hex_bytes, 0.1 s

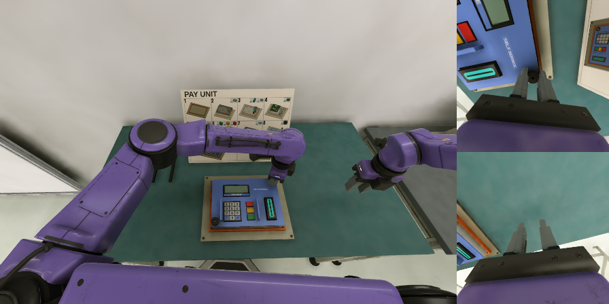R 415 518 236, 0 100 0, 99 0 -15, 30. L 165 569 292, 0 100 0, 35 0 94, 22. Base. Camera 634, 0 81 59, 100 0 0

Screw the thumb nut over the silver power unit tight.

800800800800800800AF38007FF8007EA80DAC2FF8800800800
